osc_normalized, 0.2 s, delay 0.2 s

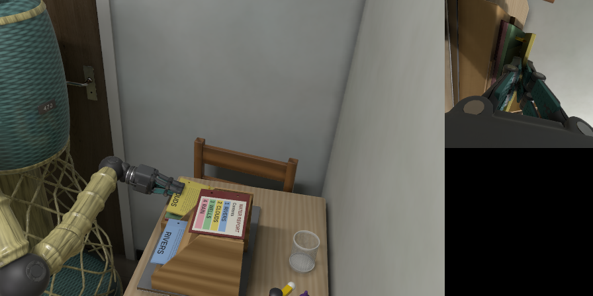R 516 191 96, 93 30 -19, 18 7 98, 5. Camera 1123 -711 974, -37 75 -55, 88 47 5

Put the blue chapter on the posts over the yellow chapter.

[-0.005, -0.003, 0.000, 0.000, 0.000, 0.000, 0.64]
